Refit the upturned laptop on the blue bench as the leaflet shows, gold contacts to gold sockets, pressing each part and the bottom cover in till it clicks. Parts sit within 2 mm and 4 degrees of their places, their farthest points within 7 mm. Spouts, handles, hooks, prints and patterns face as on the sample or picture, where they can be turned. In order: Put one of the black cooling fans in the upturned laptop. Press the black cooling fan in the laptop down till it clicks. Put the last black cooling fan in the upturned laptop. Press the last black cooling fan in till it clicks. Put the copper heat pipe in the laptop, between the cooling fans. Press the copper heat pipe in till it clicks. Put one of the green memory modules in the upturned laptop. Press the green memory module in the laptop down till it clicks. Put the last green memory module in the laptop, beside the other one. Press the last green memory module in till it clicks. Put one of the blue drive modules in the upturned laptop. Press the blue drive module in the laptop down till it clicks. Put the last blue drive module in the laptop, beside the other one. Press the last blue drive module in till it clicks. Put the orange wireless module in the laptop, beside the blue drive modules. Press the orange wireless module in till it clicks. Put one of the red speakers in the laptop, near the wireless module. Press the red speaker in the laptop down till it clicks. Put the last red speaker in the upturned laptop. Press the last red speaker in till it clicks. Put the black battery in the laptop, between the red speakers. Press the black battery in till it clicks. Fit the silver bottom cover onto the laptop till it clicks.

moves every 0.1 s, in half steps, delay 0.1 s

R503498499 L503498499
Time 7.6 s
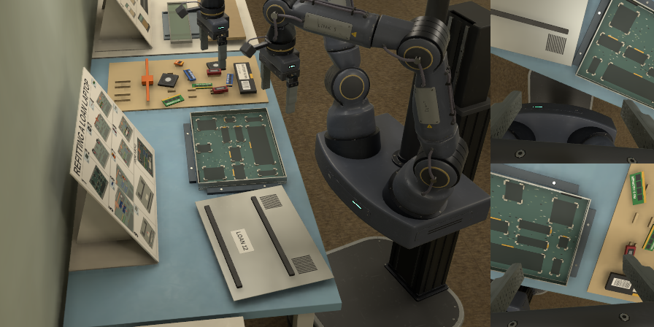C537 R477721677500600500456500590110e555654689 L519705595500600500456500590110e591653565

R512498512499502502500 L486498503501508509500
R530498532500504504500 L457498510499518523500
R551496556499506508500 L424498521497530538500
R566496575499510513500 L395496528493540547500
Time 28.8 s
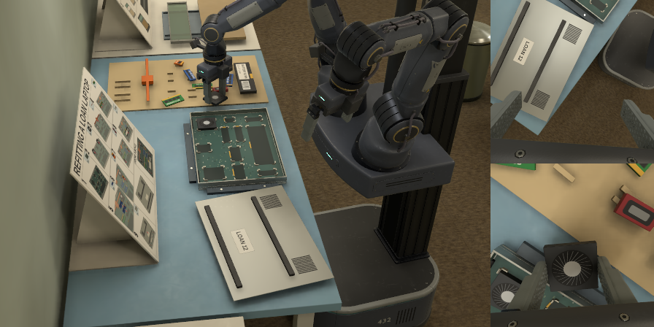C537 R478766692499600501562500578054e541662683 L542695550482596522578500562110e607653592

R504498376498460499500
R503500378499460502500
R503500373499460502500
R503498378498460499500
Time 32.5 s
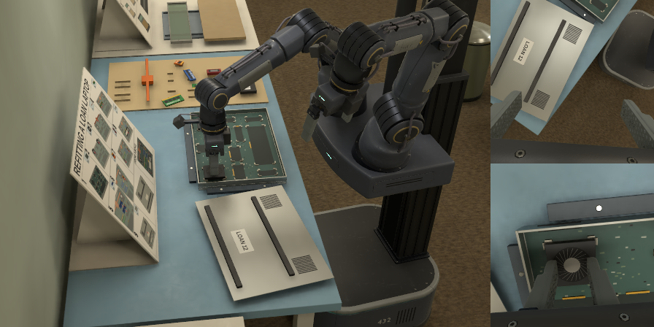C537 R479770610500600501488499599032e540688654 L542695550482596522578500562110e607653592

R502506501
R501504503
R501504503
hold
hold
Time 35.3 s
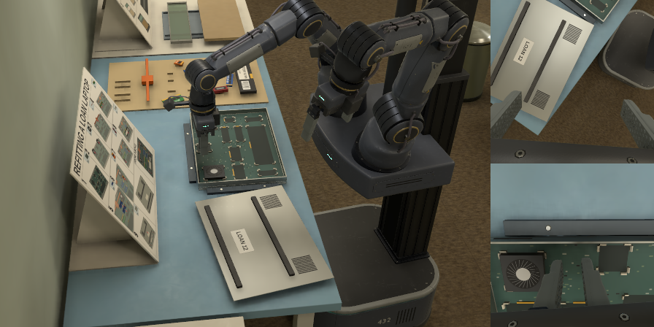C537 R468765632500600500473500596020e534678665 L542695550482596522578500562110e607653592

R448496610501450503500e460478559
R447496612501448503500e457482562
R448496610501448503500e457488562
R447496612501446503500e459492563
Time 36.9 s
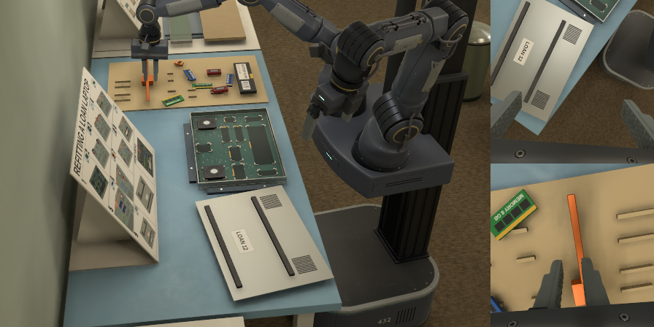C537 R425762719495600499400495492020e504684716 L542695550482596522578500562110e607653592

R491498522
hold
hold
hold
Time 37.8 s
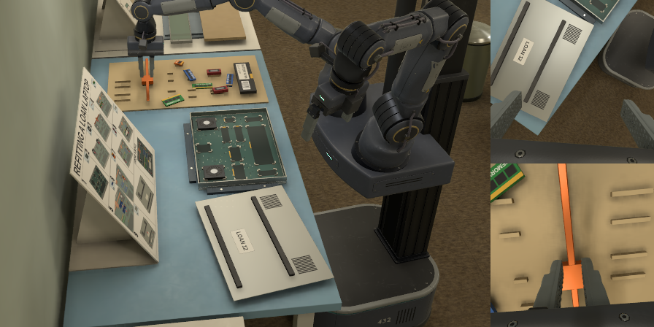C537 R422764725496600499401496487020e501689718 L542695550482596522578500562110e607653592

R503526499
R504522502
R502514501
R500508500
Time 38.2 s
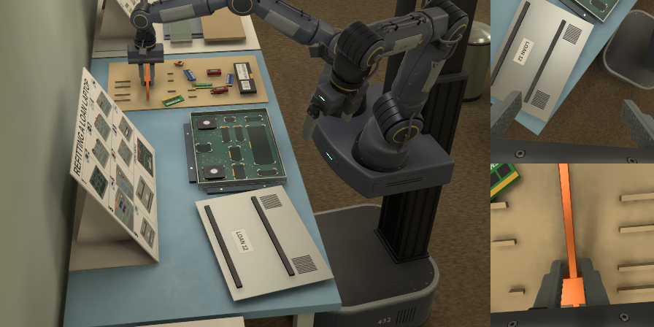C537 R422770724498600500401498487020e499691717 L542695550482596522578500562110e607653592

hold
hold
R502498501500500500480
hold
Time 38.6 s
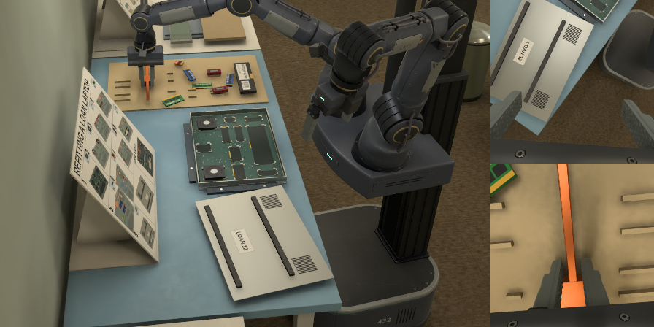C537 R422772724498600500401498487020e499692717 L542695550482596522578500562110e607653592

hold
hold
hold
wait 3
R508478492
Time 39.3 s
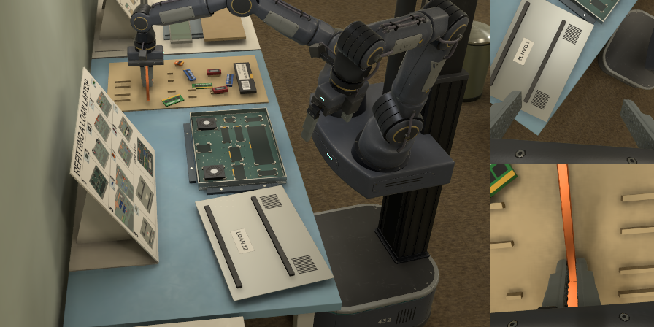C537 R422772724498600500401498487008e499692717 L542695550482596522578500562110e607653592

R514460482500502500500
R523460464500512500500
R534478449501524498500
R540490441498540499500
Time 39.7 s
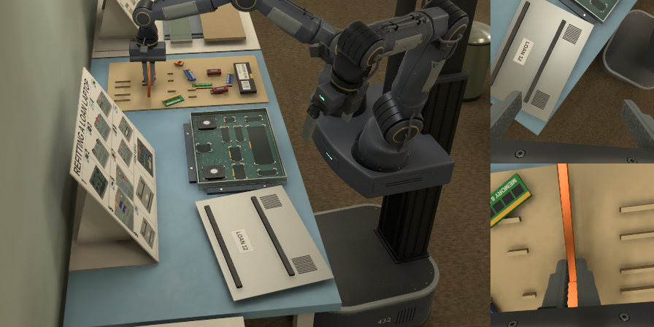C537 R425766719498600500400498493008e502687715 L542695550482596522578500562110e607653592

R541494439498556499500
R541496439498574499500
R539498436498584499500e527478444
R541498439498590499500e526482442
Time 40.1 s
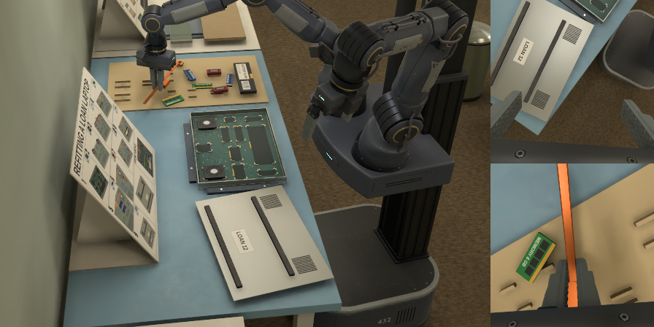C537 R435765704498600500410499544008e509679704 L542695550482596522578500562110e607653592

R540498441499590497500e528486442
R541498439499592497500
R541500439498592499500
R541498437498594499500
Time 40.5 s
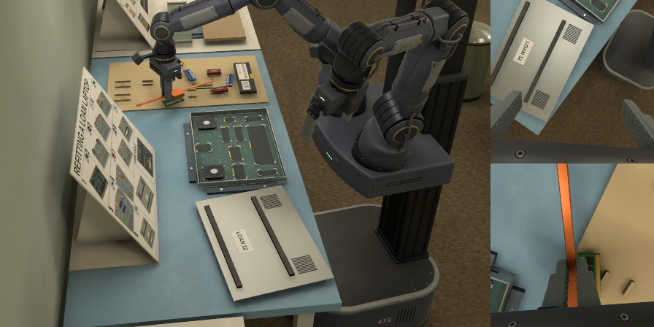C537 R442765693499600500449500586008e514676695 L542695550482596522578500562110e607653592

R541498439498592499500
R541498439499592497500e535504437
R541498439499592497500e537506437
R541500437499594497500
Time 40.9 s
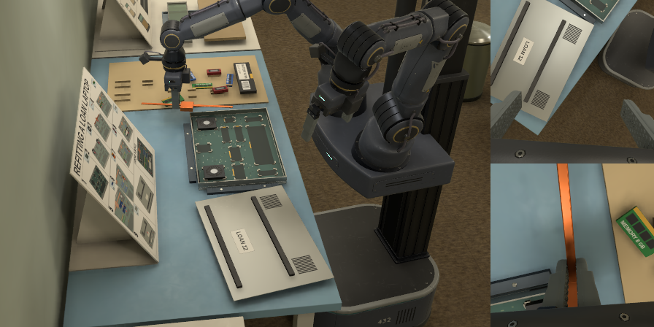C537 R450765680500600500512501599008e521675684 L542695550482596522578500562110e607653592

R541498439500594500500
R540498441500592500500
R538498440498590499500
R538500440499588497500e540520445
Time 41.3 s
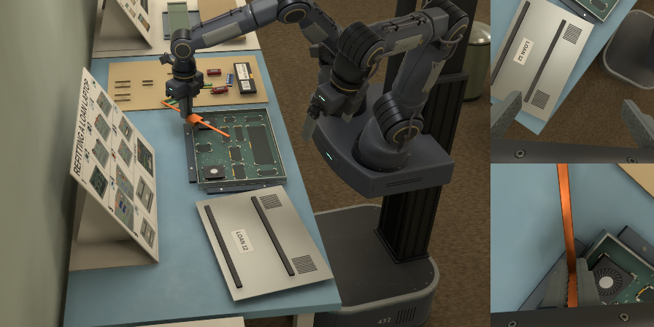C537 R458764666499600500571501570008e530676672 L542695550482596522578500562110e607653592

R540500441499582497500e542522446
R540500441498566499500
R539502443498550499500
R533510453500532500500
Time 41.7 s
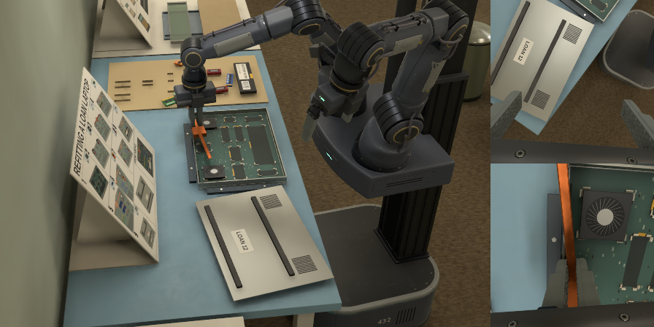C537 R466765653500600499597500523008e539680661 L542695550482596522578500562110e607653592

R522514468500516500500
R511510483
R504502495498502499500
hold
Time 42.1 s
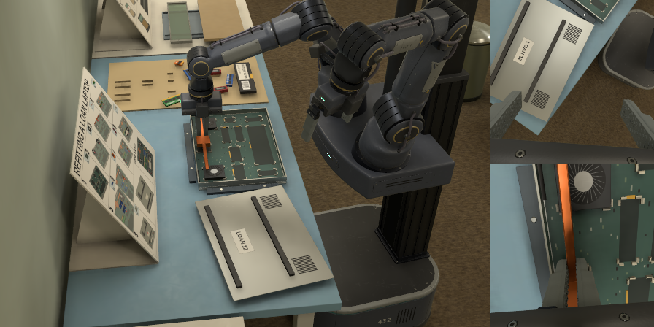C537 R470767647500600499599500512008e543682657 L542695550482596522578500562110e607653592

hold
hold
R501506503
R502514505502498501500
R502516505
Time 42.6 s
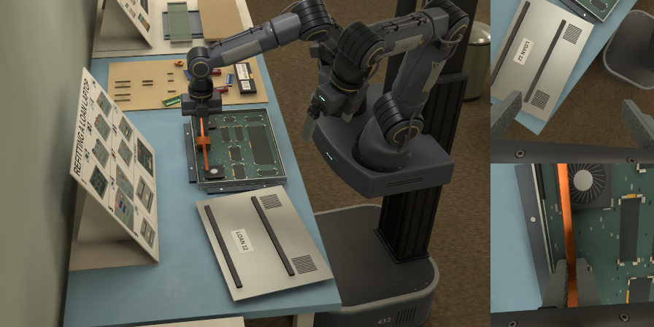C537 R470768647500600499599500512008e543682657 L542695550482596522578500562110e607653592

R501512503
R499508502
R501506503499500502510
R501502503499500502507
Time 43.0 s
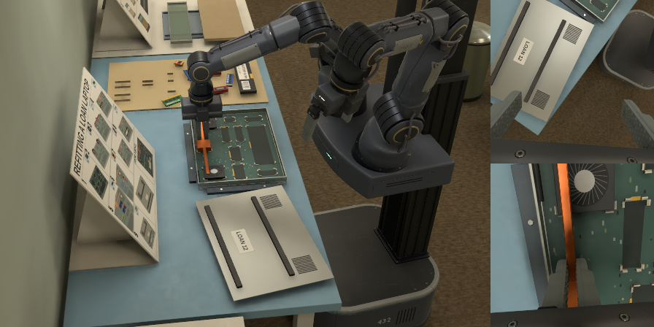C537 R470771647500600500599500513008e542683656 L542695550482596522578500562110e607653592

hold
hold
hold
hold
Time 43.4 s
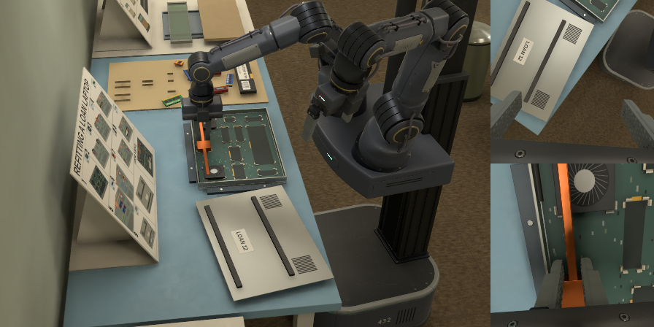C537 R470771647500600500599501513018e542683656 L542695550482596522578500562110e607653592

R502496501
R502488501
R502478501
R503478493
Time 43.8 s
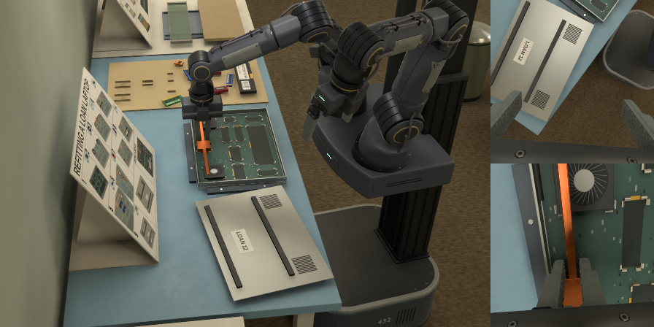C537 R470770647499600500599501513015e543683656 L542695550482596522578500562110e607653592

R504484480
R504492469
R507498468501500498500
R505502476
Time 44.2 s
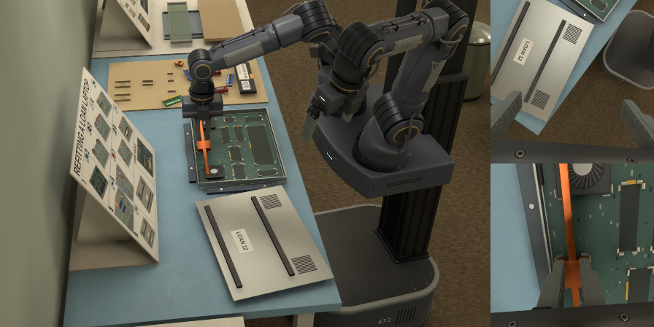C537 R471767642500600500599500513015e544683655 L542695550482596522578500562110e607653592

R502506484
R501508492500500500500e502514490
R503508499
R501508503
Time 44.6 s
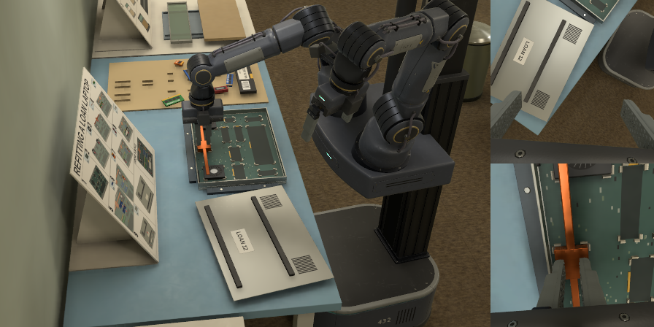C537 R471769639500600501599500513015e544686654 L542695550482596522578500562110e607653592

R501506503
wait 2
R501508503
R501514503
R501522503
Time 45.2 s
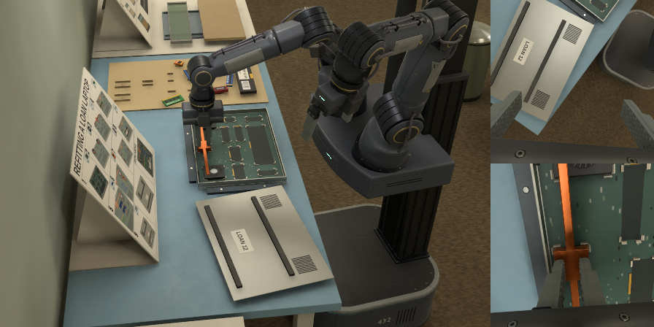C537 R471769639500600500599500513015e544686653 L542695550482596522578500562110e607653592

R501526503
R501530503
R501532503
hold
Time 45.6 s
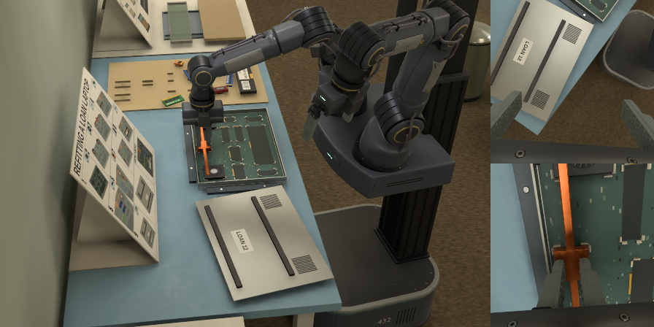C537 R471769639500600500599500513015e543686654 L543695550482596522578500562110e607653592

hold
R503536503
R503538503
hold
R501538503
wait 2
R501514503
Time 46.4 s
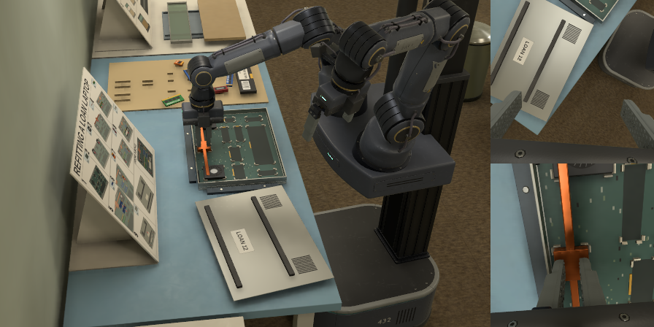C537 R471770639500600500599500513015e543686653 L543695550482596522578501562110e607653592

R502492512500500500523
R499476545500494500500
R497468585499484502500
R495476611500466500500e493454543
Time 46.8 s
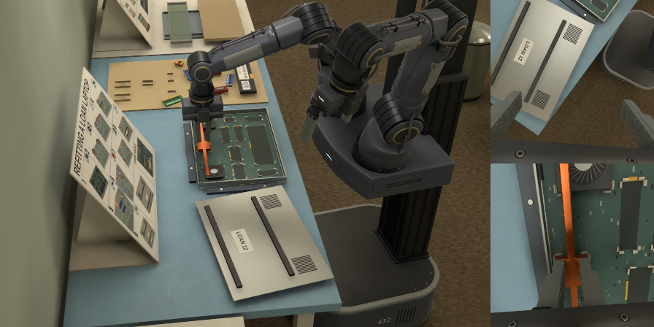C537 R471767645500600500599500516018e544684655 L542695550482596522578500562110e607654592

R496488620500450500500
R494496623500438500500
R494496623500432500500
R494496623502426501500
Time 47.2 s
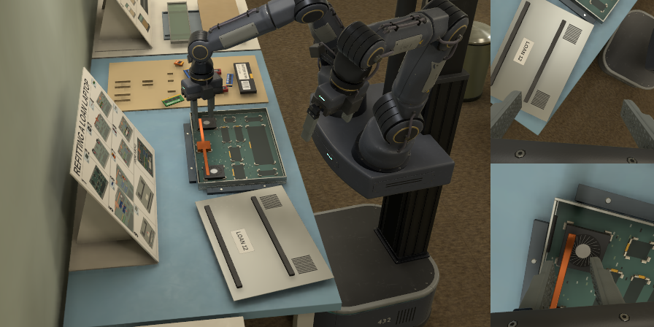C537 R469765669500600500586500551038e541673667 L542695550482596522578500562110e607654592

R495496621502428501500e471466575
R494498623500428500500e472470579
R493498621500428500500
R495496621503428499500
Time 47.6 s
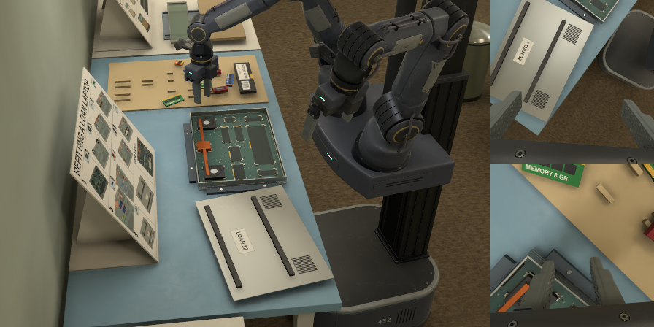C537 R468764695500600500550500587038e535665683 L542695550482596522578500562110e607653592

R496496620502428501500
R496498613500434500500
R496498604500444500500
R496496576500462500500
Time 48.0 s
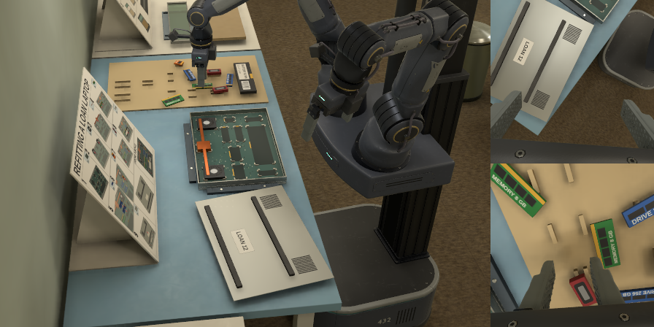C537 R467764719500600500503500600038e530661703 L542695550482596522578500562110e607653592

R499498549502480501500
R501498524
hold
R501500503500500500500
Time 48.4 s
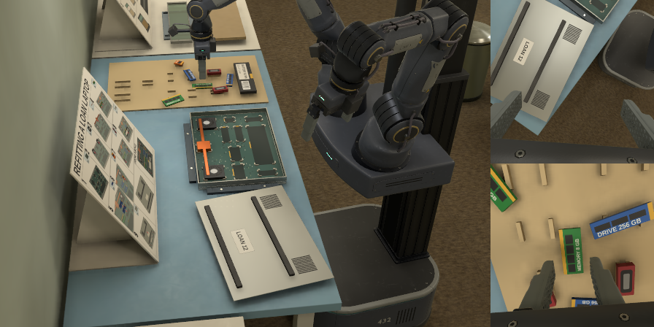C537 R466763728500600501490499599038e529661710 L542695550482596522578500562110e607653592

R500500500
hold
hold
hold
R502514501
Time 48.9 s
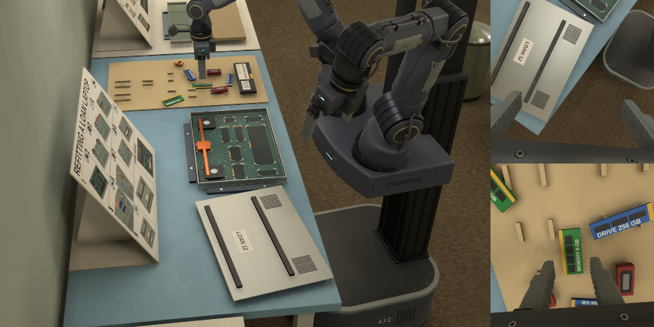C537 R466763728500600501489499599038e529661710 L542695550482596522578500562110e607653592

R500528500e480512490
R500534500498500499500e477516488
R502532501e479516493
R503532499e482514497
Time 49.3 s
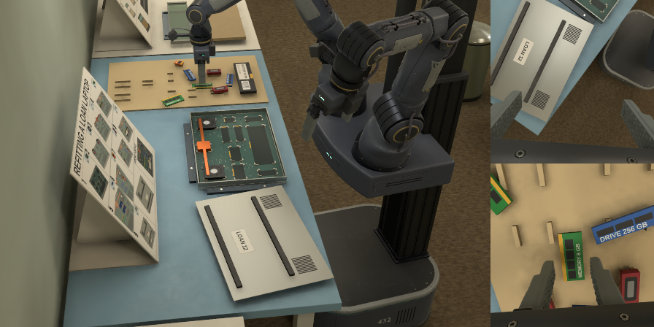C537 R466768727500600500489500599038e526663709 L542695550482596522578500562110e607653592

R502526501e486510498
R502516501e489508500
R502508501
hold
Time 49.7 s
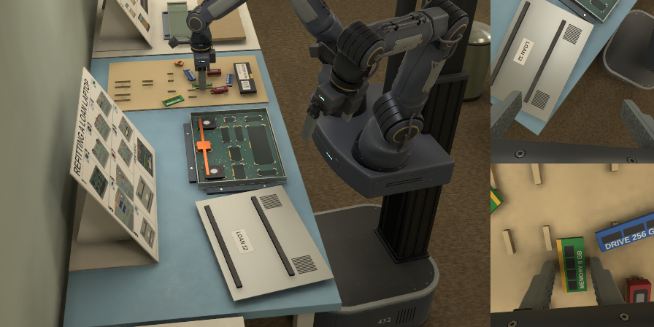C537 R466774727500600500489500599038e523665708 L542695550482596522578500562110e607653592

hold
R501498503500500500462
hold
hold
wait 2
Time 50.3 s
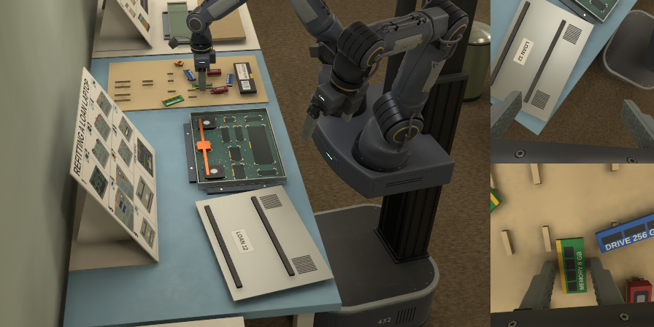C537 R466774727500600500489500599035e523665708 L542695550482596522578500562110e607653592

hold
hold
hold
R504476491500502500500
R508456475500504500500
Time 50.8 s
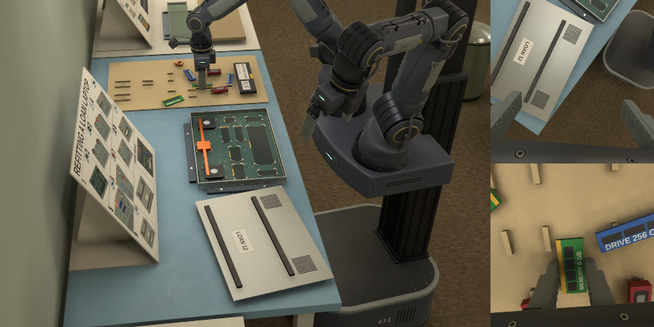C537 R466774727500600500490500599027e523665708 L542695550482596522578500562110e607653592

R519456439500512500500
R529472404500526500500
R536486383500544500500
R538494377500558500500e542500414
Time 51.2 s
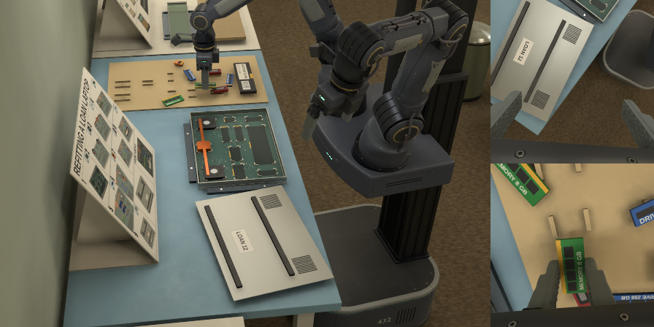C537 R470766713500600500503500600027e531661703 L542695550482596522578500562110e607653592

R539500375500564500500e544508405
R538500377500566500500e546516409
R539500375498568499500e550520410
R536498376498568499500
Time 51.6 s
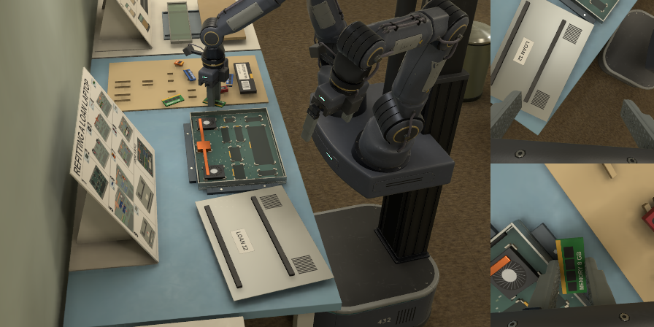C537 R478766686500600501548499588027e541662685 L542695550482596522578500562110e607653592

R535498378498568499500
R537500379500568500500
R537500379500568500500
R536500381498566499500e552546431
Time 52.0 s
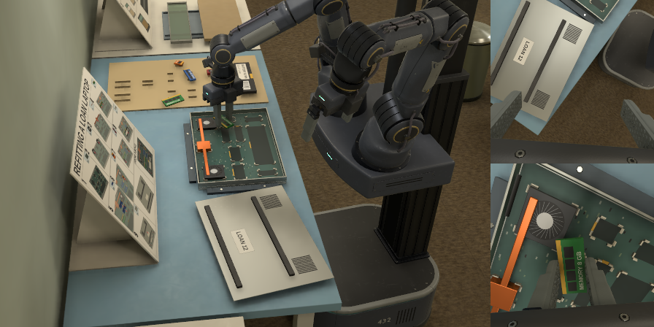C537 R486766660500600501583499555027e552668667 L542695550482596522578500562110e607653592

R536500383497562501500
R530504396499552502500
R524508421498536499500
R515512452498518499500
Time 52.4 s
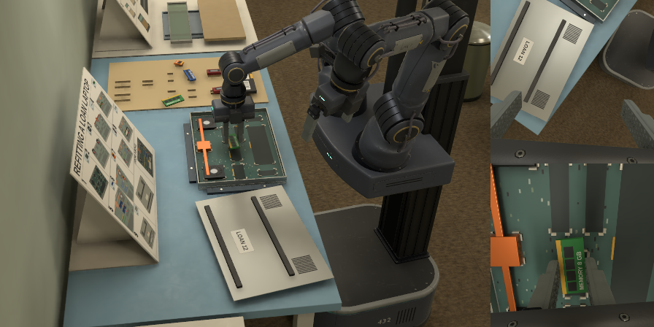C537 R492767637500600501598500517027e562678654 L542695550482596522578500562110e607653592

R507508479498508499500
hold
hold
hold
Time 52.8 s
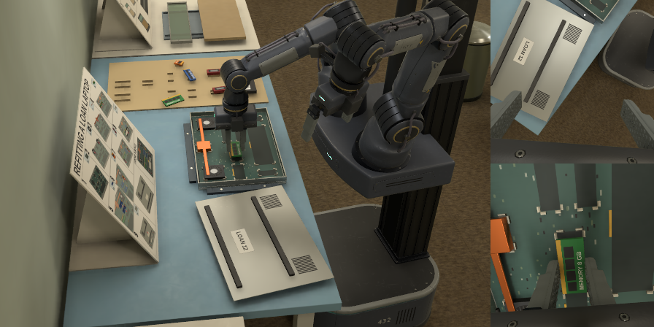C537 R494768632501600500599499512027e563680652 L542695550482596522578500562110e607653592

hold
hold
R500498504
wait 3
R503508503
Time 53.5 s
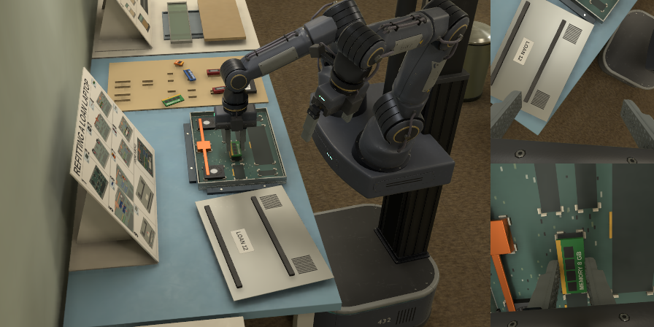C537 R493768632501600500599499512027e563680652 L542695550482596522578500562110e607653592

R503516503500498500500
R503518503
R501512503
R501508503
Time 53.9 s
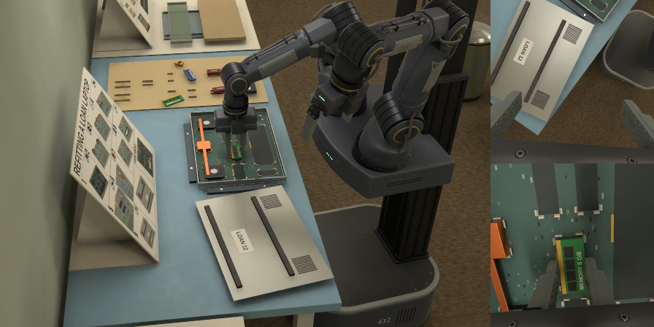C537 R494771633501600500599499513027e563681651 L542695550482596522578500562110e607653592

R501504503500500500510
R501502503500500500507
hold
hold
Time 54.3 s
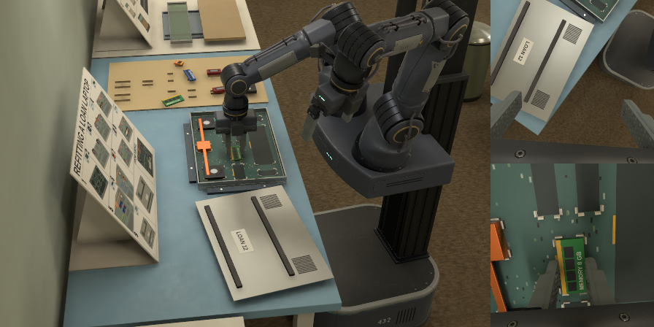C537 R494772633501600500599499513028e563682651 L542695550482596522578500562110e607653592

hold
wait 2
R502492501
R502484501
R501482503
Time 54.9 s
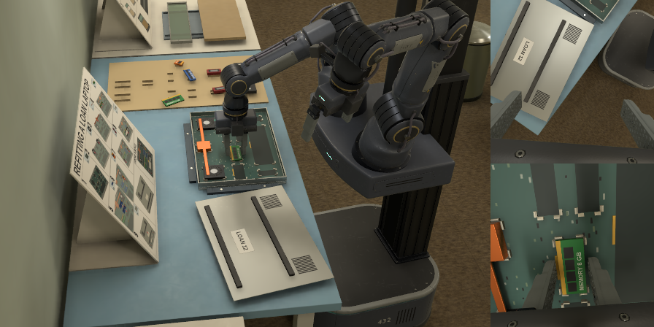C537 R494772633501600500599499513034e563681651 L542695550482596522578500562110e607653592

R501488503499500502473
hold
hold
R499502502
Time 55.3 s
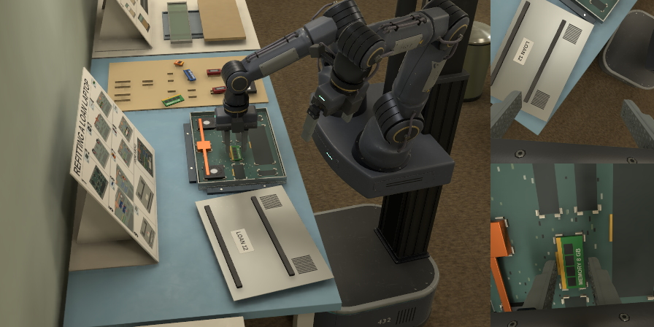C537 R494770633500600500599500513034e564680652 L542695550482596522578500562110e607653592

R499504502
R501508503
R502508501
R502508501e503512493
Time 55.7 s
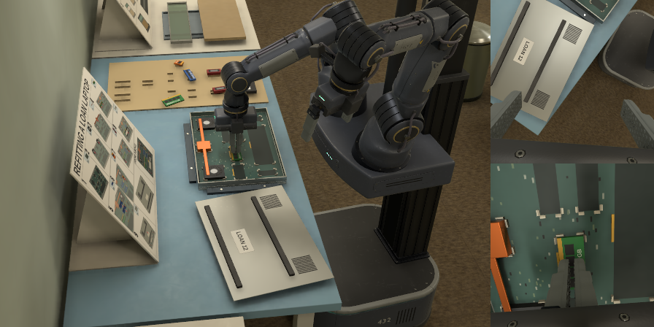C537 R494771633500600500599500513005e563681651 L542695550482596522578500562110e607653592

R501504503e503510493
R501504503e502506496
Re499502497
hold
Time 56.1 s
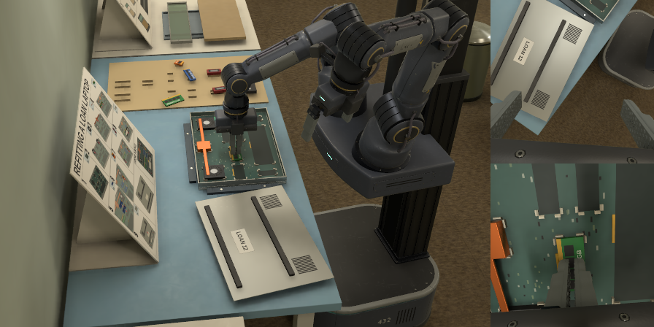C537 R494771633500600500599500513005e563682650 L542695550482596522578500562110e607653592

hold
R501510503
R501516503
R501522503
R501528503
